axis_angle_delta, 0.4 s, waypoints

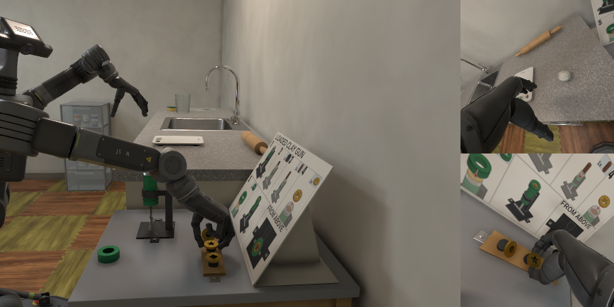R 497 -607 33, 0 0 -100, 91 -42 0, 31, tips 15 22 124, 24 68 125, 6 68 125, -10 40 63, -21 39 57. L 437 -12 283, 0 0 -100, -100 0 0, 96, tips 15 12 123, 21 -106 124, 4 -106 125, -13 -107 122, -28 -104 102. Camera 157 -1300 437, 47 85 -23, 88 -48 3

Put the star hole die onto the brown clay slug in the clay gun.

right position: -0.2 0.4 2.0; rotation: -0.03 -0.03 1.00 3.4; gripper: 1.6; thumb: 0.1 0.5 0.0; index: 0.0 -0.2 -0.1; middle: 0.0 -0.2 0.0; ring: 0.0 0.0 -0.3; little: 0.0 0.1 -0.3
left position: 0.0 0.0 0.0; rotation: -0.70 -0.72 -0.04 0.1
